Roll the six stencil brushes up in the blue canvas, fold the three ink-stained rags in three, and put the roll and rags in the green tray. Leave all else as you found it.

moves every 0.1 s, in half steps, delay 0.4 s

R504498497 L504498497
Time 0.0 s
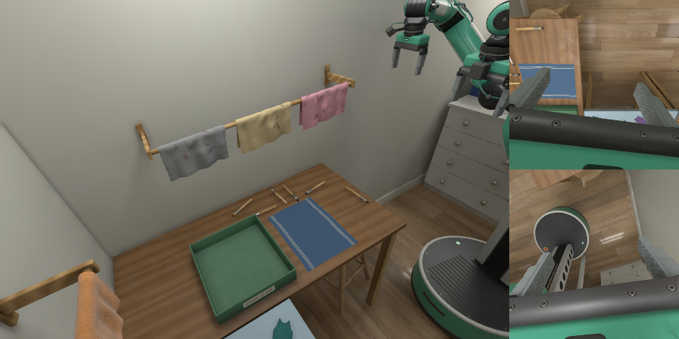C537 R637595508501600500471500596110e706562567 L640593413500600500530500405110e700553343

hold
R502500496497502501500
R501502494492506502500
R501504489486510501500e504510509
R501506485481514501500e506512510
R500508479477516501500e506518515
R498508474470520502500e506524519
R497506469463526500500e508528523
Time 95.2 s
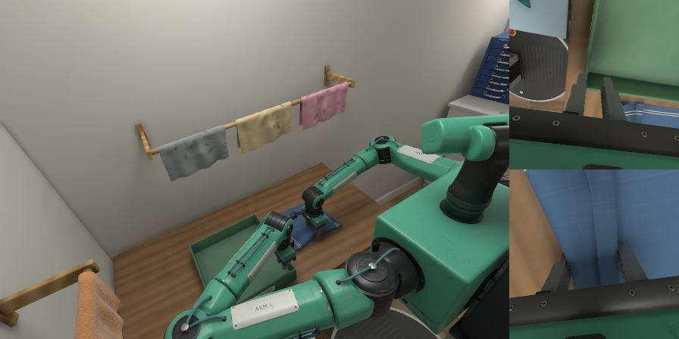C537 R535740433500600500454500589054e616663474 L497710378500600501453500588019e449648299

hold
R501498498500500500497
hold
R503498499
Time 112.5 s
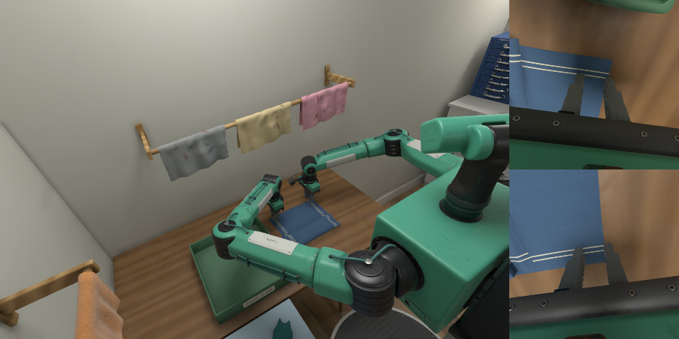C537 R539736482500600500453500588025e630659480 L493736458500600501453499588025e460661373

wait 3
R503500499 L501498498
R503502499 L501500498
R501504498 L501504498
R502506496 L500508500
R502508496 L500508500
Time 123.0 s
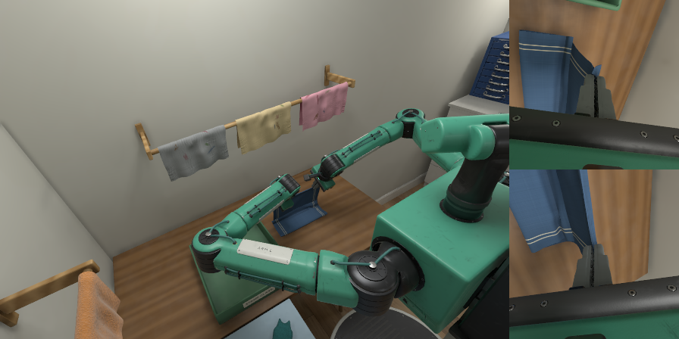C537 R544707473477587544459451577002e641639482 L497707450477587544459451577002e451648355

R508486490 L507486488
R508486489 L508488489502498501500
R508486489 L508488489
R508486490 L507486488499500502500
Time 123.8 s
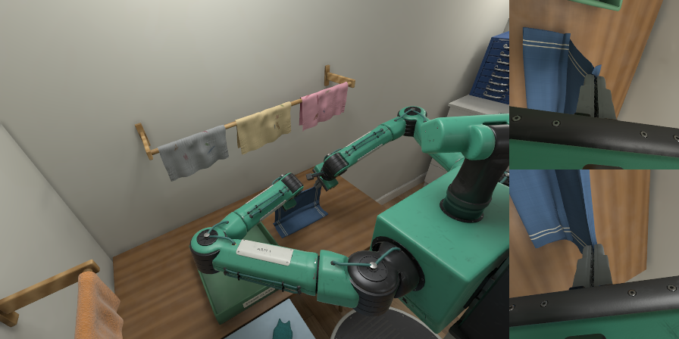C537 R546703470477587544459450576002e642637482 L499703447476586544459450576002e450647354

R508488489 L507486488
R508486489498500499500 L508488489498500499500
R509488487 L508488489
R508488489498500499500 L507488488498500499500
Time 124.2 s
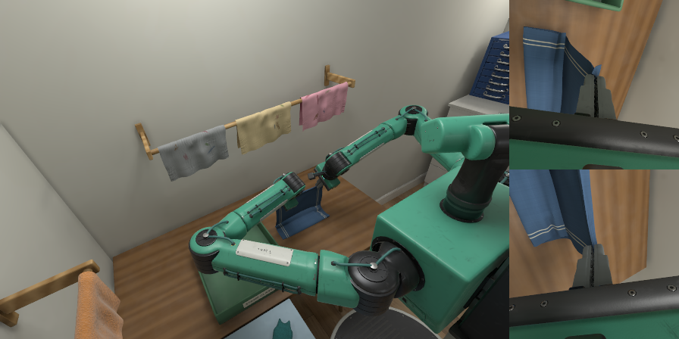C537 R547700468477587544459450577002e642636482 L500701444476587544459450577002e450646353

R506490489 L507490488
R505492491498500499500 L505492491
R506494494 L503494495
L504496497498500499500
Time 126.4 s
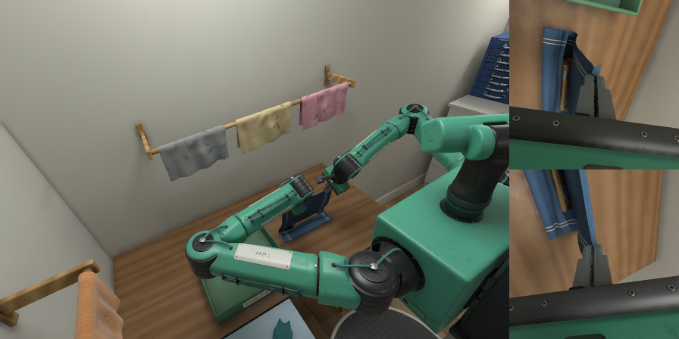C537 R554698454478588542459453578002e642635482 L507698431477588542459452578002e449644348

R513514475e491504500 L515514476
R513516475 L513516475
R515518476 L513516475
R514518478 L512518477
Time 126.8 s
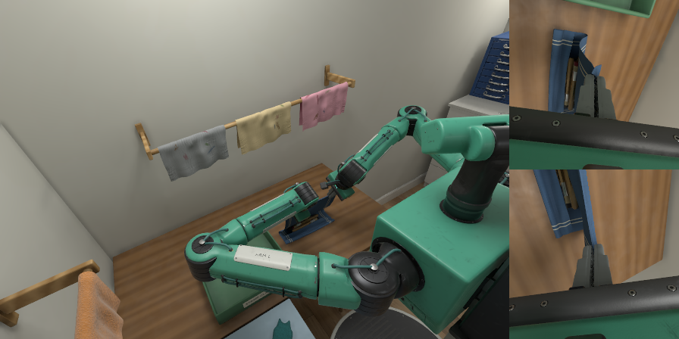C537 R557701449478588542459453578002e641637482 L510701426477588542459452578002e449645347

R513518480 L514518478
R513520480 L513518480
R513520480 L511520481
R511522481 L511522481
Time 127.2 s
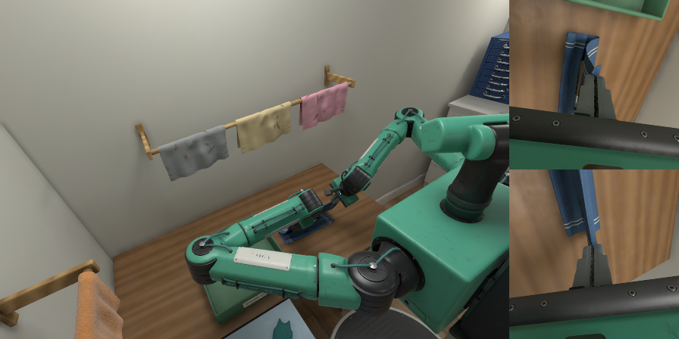C537 R559704444478588542459453578002e639638482 L512704421477588542459452578002e449647347

R510524482 L511524481
R511524483 L509524484
R510524485 L509524487
R508526489 L509526487
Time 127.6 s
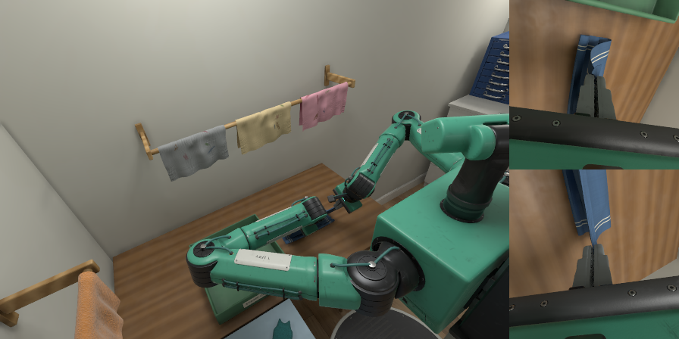C537 R561710440478588542459453578002e637642482 L515710416477588542459452578002e448651346

R508528490 L508528489
R506528489 L508526490
R508528490 L505526491
R507528492e494514499 L505528491e499514497
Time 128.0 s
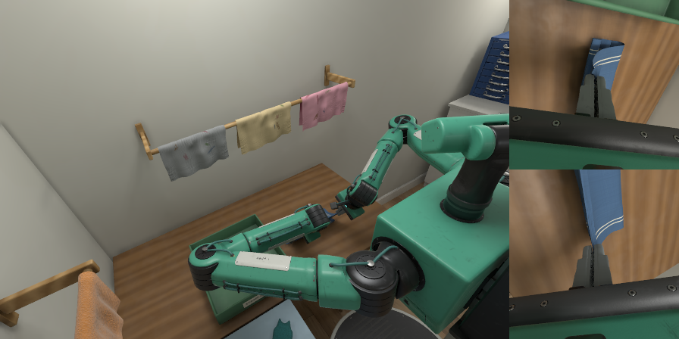C537 R563715437478588542459453578002e635645482 L516715414477588542459452578002e449654346

R506528494 L505528491e502512501
R506528494 L506528494500500500500e502516501
R505528496 L505528496e504516502
R504530497 L502528496
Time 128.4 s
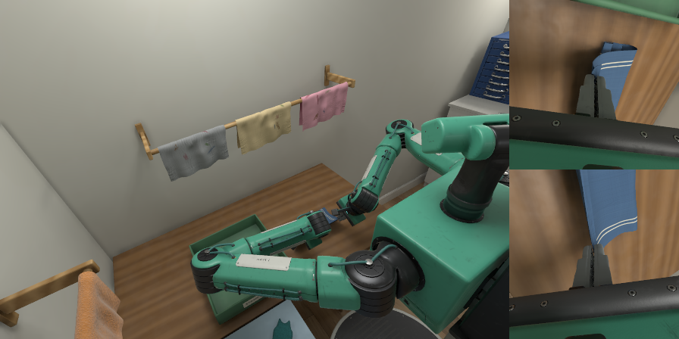C537 R564722435478588542459453578002e633651481 L517723411477588542459452578002e449659346

R502530496 L501528498
R501528498 L501530498
R502528501 L503528499
R502526501 L502524501
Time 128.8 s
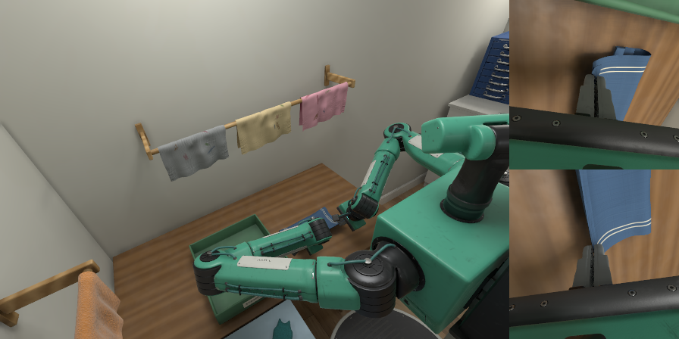C537 R565729434478588542459453578002e632655481 L518729411477588542459453578002e450663346

R502518501 L502518501
R502510501 L502510501
R503504499 L501504498
L501500498
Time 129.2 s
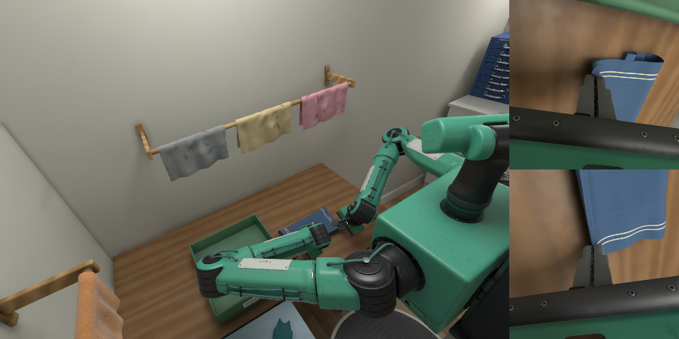C537 R564736434478588542459453578002e632660480 L518736411477588542459453578002e450666346

hold
hold
hold
hold
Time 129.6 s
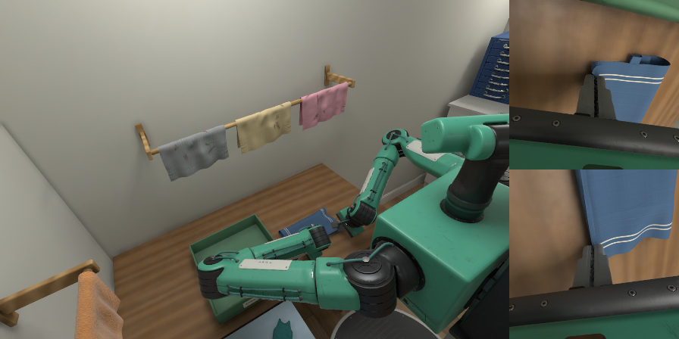C537 R565737434478588542459453578002e632661480 L517737411477588542459453578002e451667346

hold
R502498501500500500510 L503498499500500500510
R500498500500500500506 L503498499501500498506
R500498500500500500505 L502498501501500498508
hold
R504496497498500499504 L501496498500500500512
R505492496 L502494496498500499500
R506488494498500499503 L506488494
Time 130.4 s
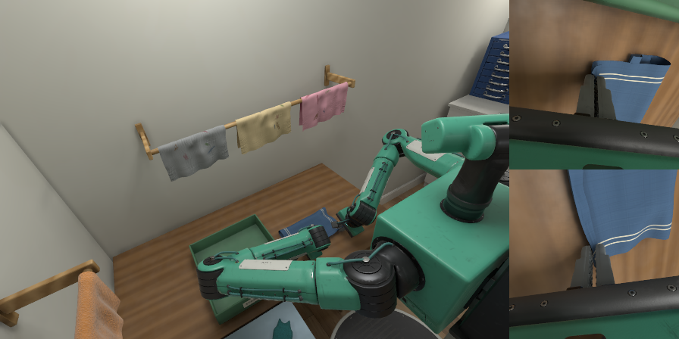C537 R564737434478588542459453578010e632661480 L518737411478588542459453578002e450667346

R508482490496500498500 L508482490496500498500
R508476489493500496500 L508478489495500497506
R510472490493500496500 L508474489493500496500
R513472500491500495503 L507474495490500497510
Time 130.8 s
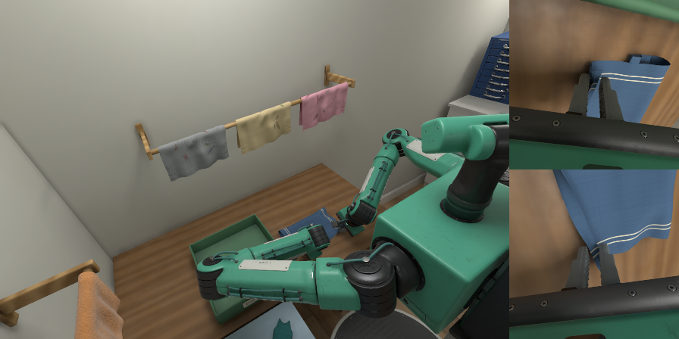C537 R565736434479589541459454579017e632660480 L518737411479589541458454578014e450667345

R516474516486500492500e540470510 L505474503489500496500
R522474530482500490500e559462514 L505472516486500492517
R524474543481500492500 L504474527481500489500e504468527
R522478551481500492508 L504476534480500491514e504470534
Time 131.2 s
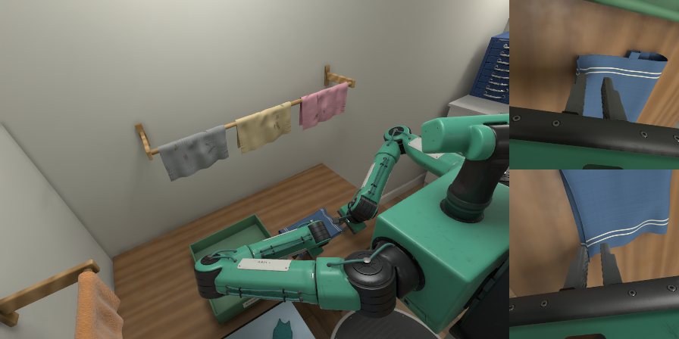C537 R567730432482592535457460581020e635656481 L519731408481591536457459581030e450663346

R518484555484500491500 L507480538482500490500e509478537
R510490558486500492515 L508486539484500491507
R501498557489500494500 L513494539488500493500
R497502560491500495516 L516496541491500495507
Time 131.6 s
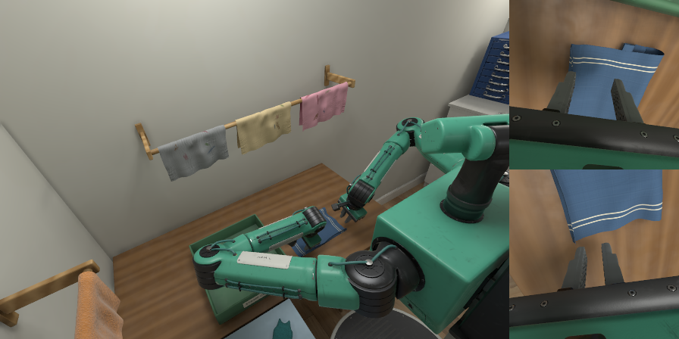C537 R571726440487596524455473585028e645650483 L519726413487596525455471585057e450659349

R494504561491500495500 L516500541493500496500
R493504562493500496515 L516500541493500496507
R493504562493500496500 L517500539491500495500
R494504561493500496516 L517500539491500495507
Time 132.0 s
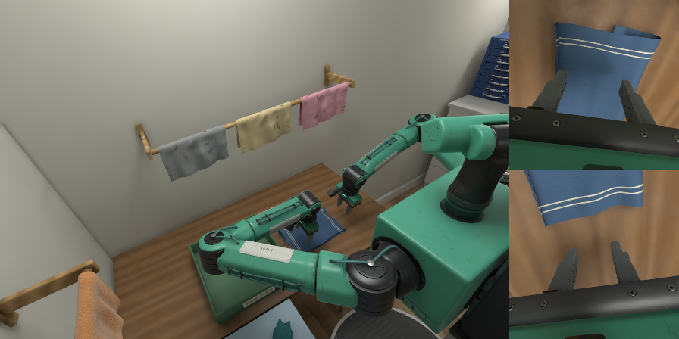C537 R572725454493599513454485587060e658647484 L522724423493599514454485587075e453655360

R494502561493500496500 L517500539491500495500
R494502561493500496513e497498501 L516500538493500496506
R494502556493500496500 L515500535493500496500
R496502545495500497506 L513500530495500497500
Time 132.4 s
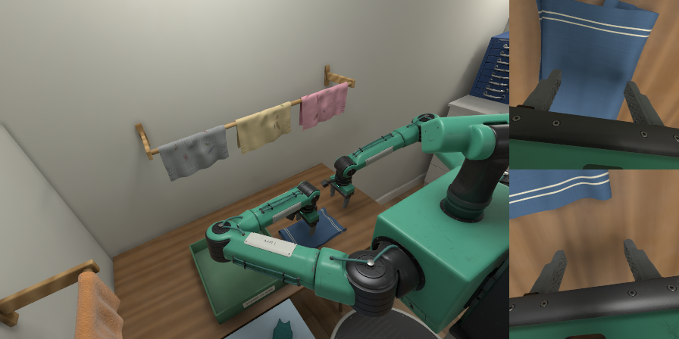C537 R571726467497600507453492588084e660648484 L525724431496600508453492588089e456656367

R496502532496500498500 L509500521496500498500
R498500517 L506498510
hold
L499498497500500500503
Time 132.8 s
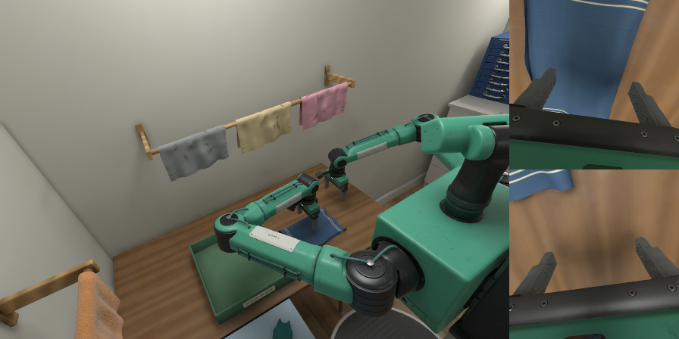C537 R569727481500600501453499588110e660649484 L529725441500600501453499588095e462657377

hold
hold
hold
hold
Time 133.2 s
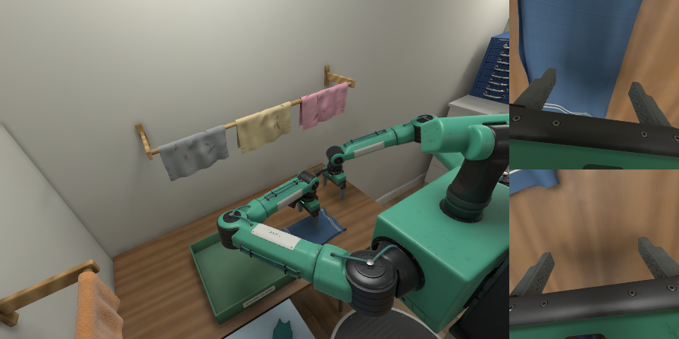C537 R569728484500600500453500588110e659649484 L530725442500600500453500588096e463657379

hold
hold
L501500498
R498498499
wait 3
L501502498
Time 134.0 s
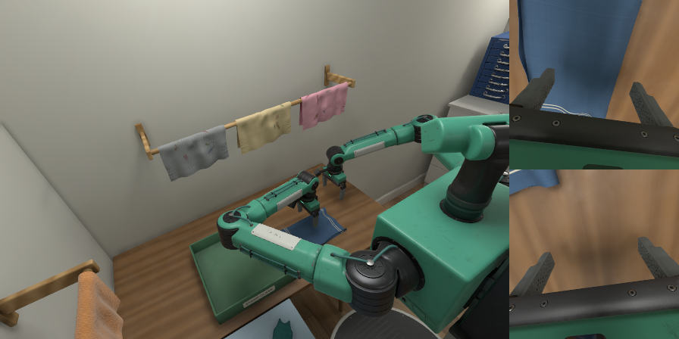C537 R569728484500600500453500588110e659649484 L529725442500600500453500588098e463657379

L501508498
L498516499
L498522499e502508501
L500526500e502510501
L500528500e504514502
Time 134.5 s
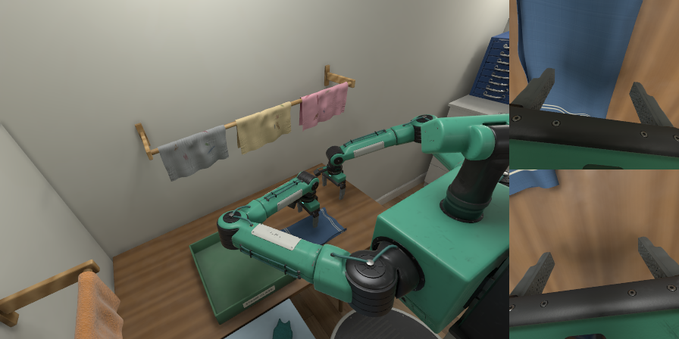C537 R569728484500600500453500588110e659649484 L529726442500600500453500588098e463658379

R501498498 L500526500
L500522500
L500518500
L501514498
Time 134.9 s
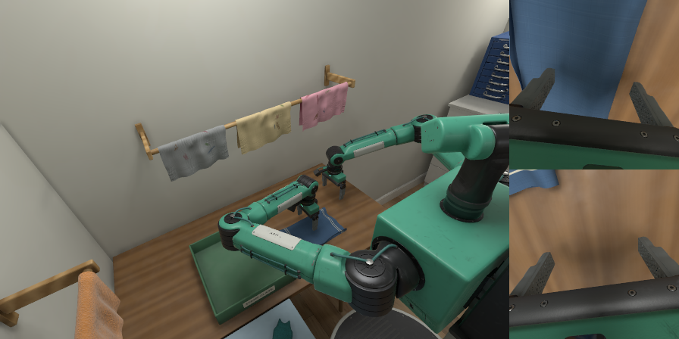C537 R569728484500600500453500588110e659649484 L529732443500600500453500588098e464660379

L503512499
L503510499501500498497
L501510498
L498508499502500501497
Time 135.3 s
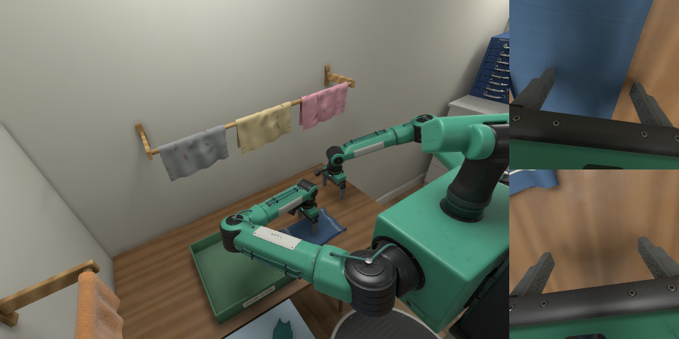C537 R569728484500600500453500588110e659649484 L529736443500600500453500588098e464662379

L498504499
L500502500500502500497
L499500502
L499498502500500500497
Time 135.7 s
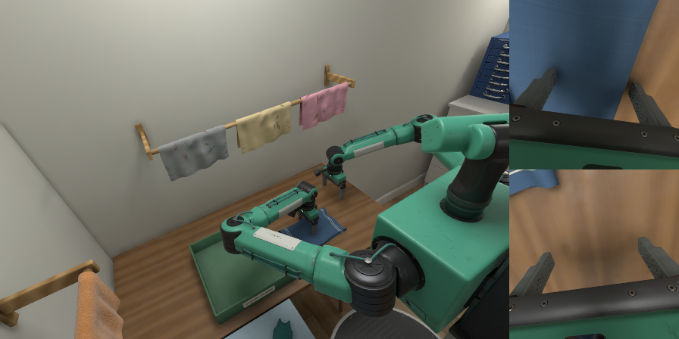C537 R569728484500600500453500588110e659649484 L529739443501600500453500588092e464664379

L499498502
L499498502500500500497
L498498504
L498498504500500500497
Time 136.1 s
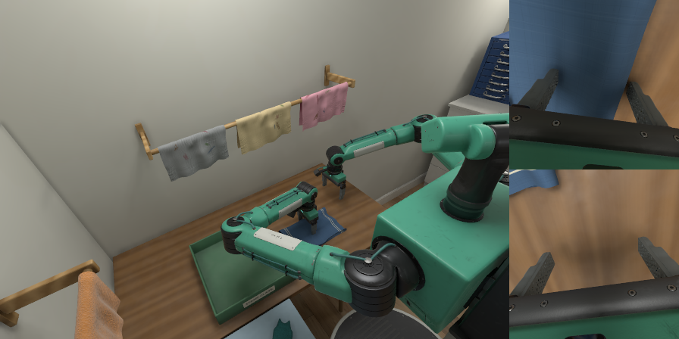C537 R569728484500600500453500588110e659649484 L529740444500600500454500589086e465664379

L499498502
L499498502500500500497
L497498501
L497498501502500501497
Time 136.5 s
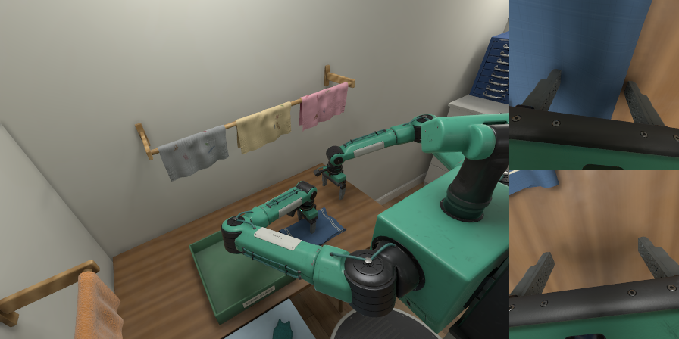C537 R569728484500600500453500588110e659649484 L528740445500600500454500589080e465664379

L499498502
L499498502500500500497
L498498504
L498500504500500500497
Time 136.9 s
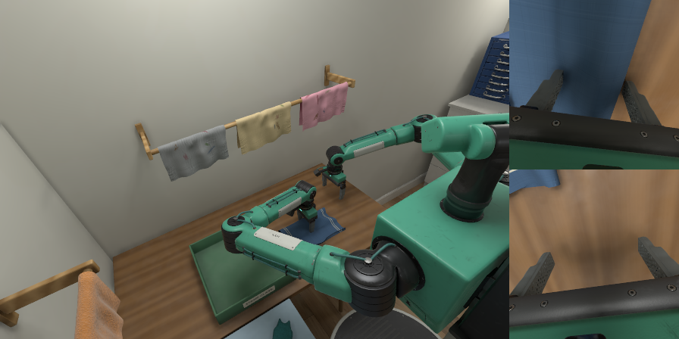C537 R569728484500600500453500588110e659649484 L528740445500600500454500589075e465664380

L499500502
L499498502500500500497
hold
L501498498500500500497
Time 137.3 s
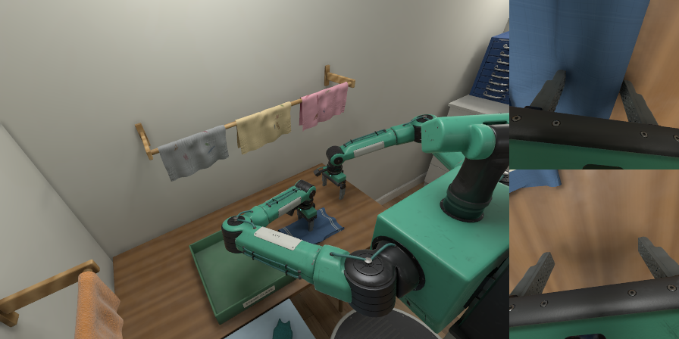C537 R569728484500600500453500588110e659649484 L527740446500600500454500589069e465664380

hold
L499500497502500501497
L498500499
L500498500500500500497
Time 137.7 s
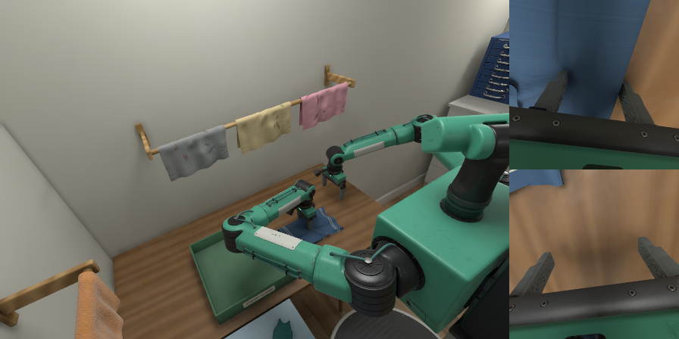C537 R569728484500600500453500588110e659649484 L527740447500600500454500589063e465664380

hold
R501498498 L501498498500500500497
hold
L499498497500500500497
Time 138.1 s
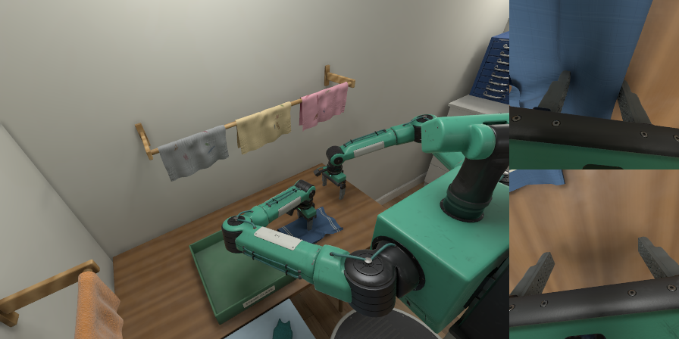C537 R569728484500600500453500588110e659649484 L527740447500600500454500589057e465664380

hold
L501500498500500500497
hold
L501500498500500500497
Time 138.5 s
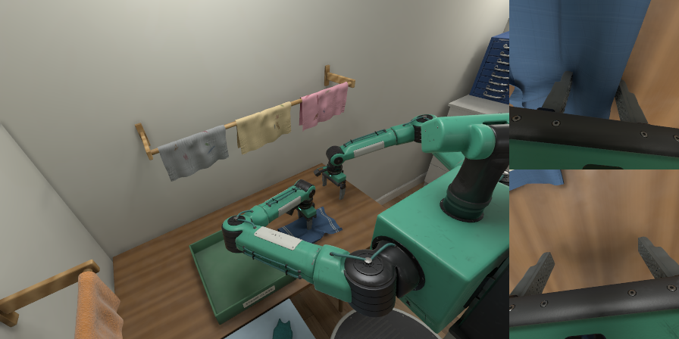C537 R569728484500600500453500588110e659649484 L527740447500600500454500589052e465664380

hold
hold
hold
hold
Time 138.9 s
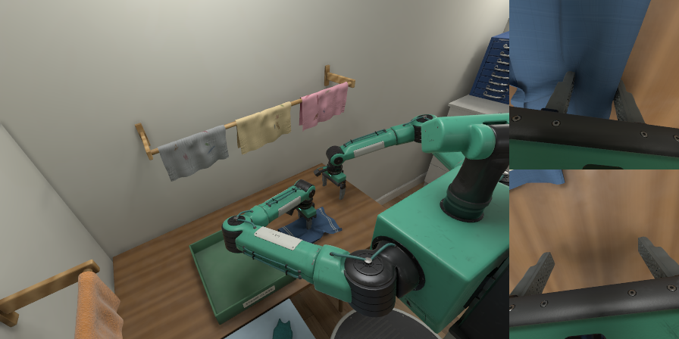C537 R569728484500600500453500588110e659649484 L527740447500600500454500589047e465664380

L500498500502498501497
hold
hold
hold
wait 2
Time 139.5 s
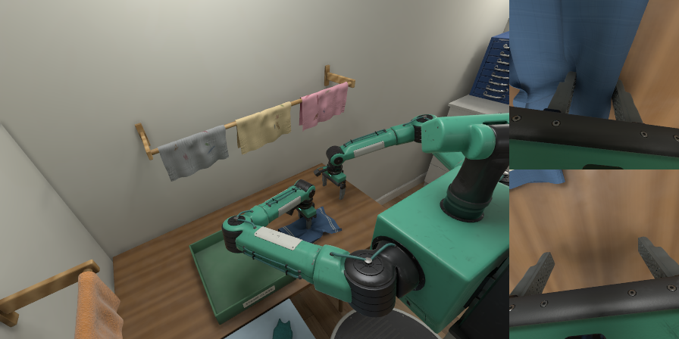C537 R569728484500600500453500588110e659649484 L527740447500600500453500588046e465664380

hold
L501496498
L500494500
L499490502
L498484504500500500497
L498480504
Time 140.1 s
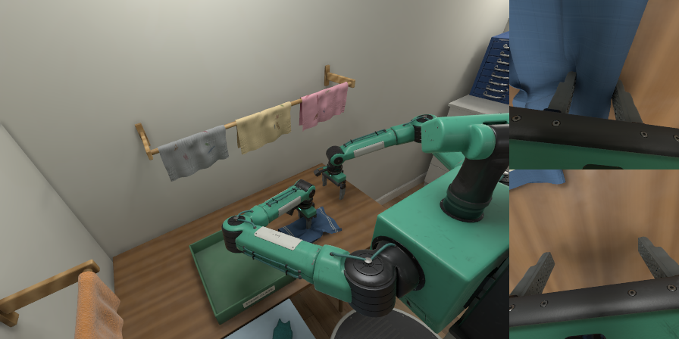C537 R569728484500600500453500588110e659649484 L527740447500600500453500588046e465664380

L497480505502500501500
L493480508504500502500
L490478510505500503500
L486476513505500503500e497482501
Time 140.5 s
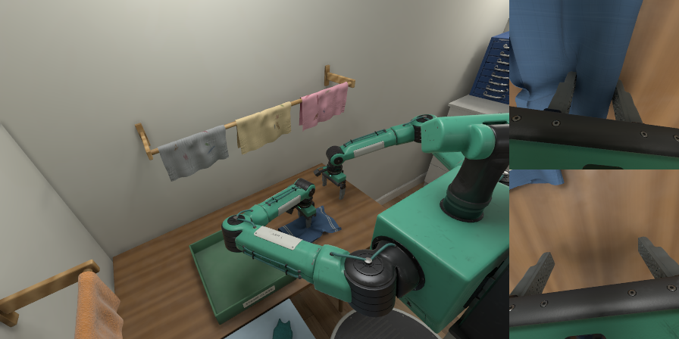C537 R569728484500600500453500588110e659649484 L527737448500600500453500588045e465663380

L484476516505500503497
L484478516507500504500
L486478517509500505497
L489482512
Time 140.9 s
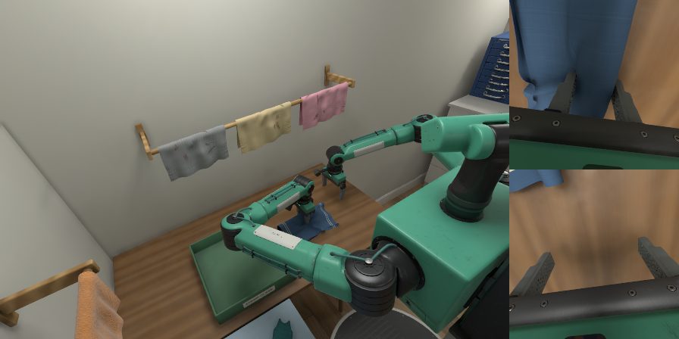C537 R569728484500600500453500588110e659649484 L525733450499600503453497588042e465660380

L495490504502500501497
hold
L501498498
L499498493498500499500
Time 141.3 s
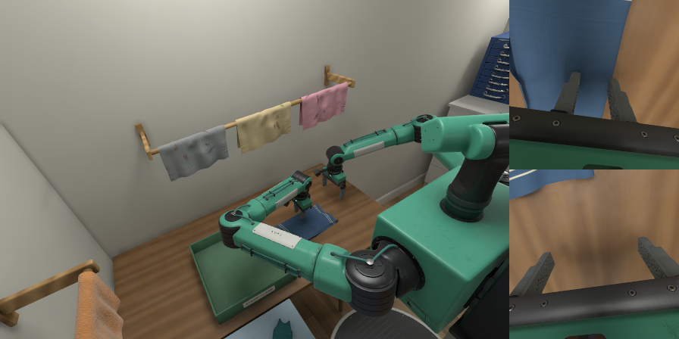C537 R569728484500600500453500588110e659649484 L521728454496600508453491588036e464657380

L499496486
R500498496 L498494474495500497500
R499498493500500500493 L496494461493500496500
R498498483 L492494452493500496500
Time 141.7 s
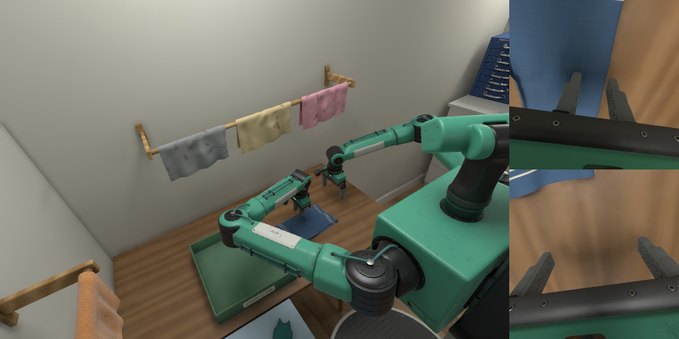C537 R569728484500600500453500588110e659649484 L521728454496600508453491588033e464657380

R495500468500500500493 L493494446493502496500
R492500452 L495498443493500496500
R489500441500500500493 L494502440
R487500436 L492504439
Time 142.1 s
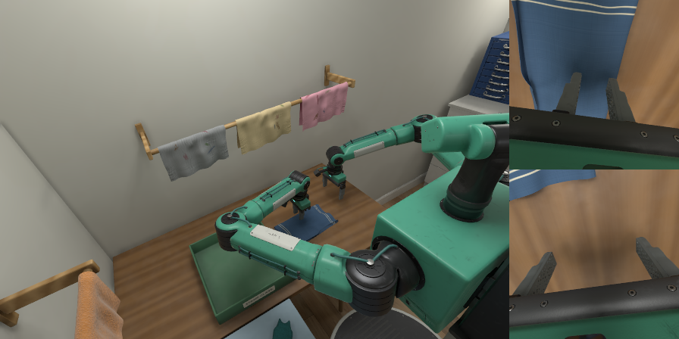C537 R568728482500600500453500588103e659649484 L520727447498600503453496588033e461657375

R488502434500500500493 L492504439
R490502435 L495504438e480496457
R490502435500500500493e469498499 L495504438
R490502435 L494506444
